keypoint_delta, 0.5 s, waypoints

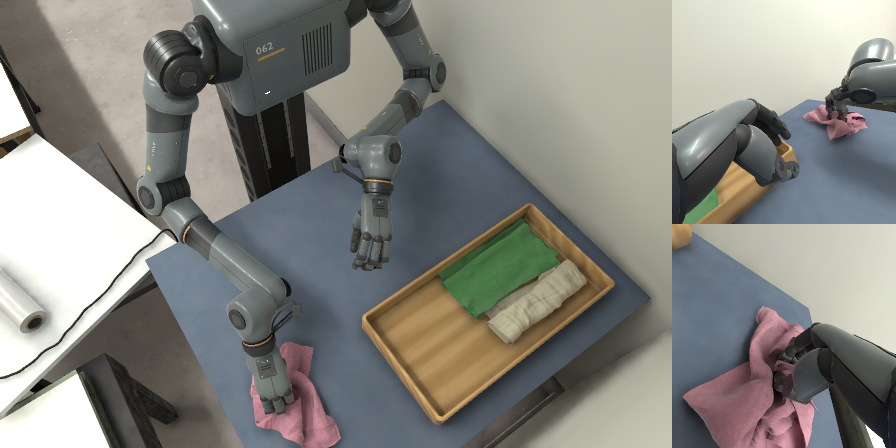R -128 1120 242, 3 100 -6, 27 -7 -96, 8, tips 18 39 119, 25 61 122, 6 66 123, -14 66 121. L 33 984 492, -29 88 -38, -21 33 92, 35, tips 17 -21 123, 26 -73 125, 6 -73 125, -15 -73 121. Base. Camera 1938, -1 87 50, 100 1 0

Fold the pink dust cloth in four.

R498502505504500491500500506t501515495i499488497m500491499r500492500 L499500499502501501502501501t500500500i500500500m500500500r500501501 B500500499
